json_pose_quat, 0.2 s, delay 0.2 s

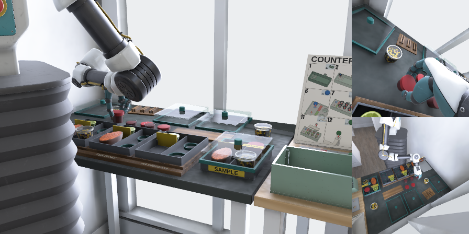R 316 -463 62, 0 0 -100, 36 -93 0, 40, tips 15 18 124, 24 73 125, 7 73 125, -10 41 59, -21 40 53. Base. Camera -942 86 439, 81 -51 -28, -54 -84 -2
{"arm": {"position": [0.316, -0.463, 0.062], "rotation": [0.000, -0.983, -0.185, -0.002], "gripper": 0.040, "thumb": [0.015, 0.018, 0.124], "index": [0.024, 0.073, 0.125], "middle": [0.007, 0.073, 0.125], "ring": [-0.010, 0.041, 0.059], "little": [-0.021, 0.040, 0.053]}, "base": [0.000, 0.000, 0.000]}

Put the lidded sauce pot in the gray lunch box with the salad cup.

{"arm": {"position": [0.316, -0.463, 0.069], "rotation": [0.001, -0.983, -0.185, -0.001], "gripper": 0.026, "thumb": [0.016, 0.032, 0.122], "index": [0.023, 0.067, 0.124], "middle": [0.007, 0.067, 0.124], "ring": [-0.011, 0.042, 0.056], "little": [-0.021, 0.041, 0.052]}}
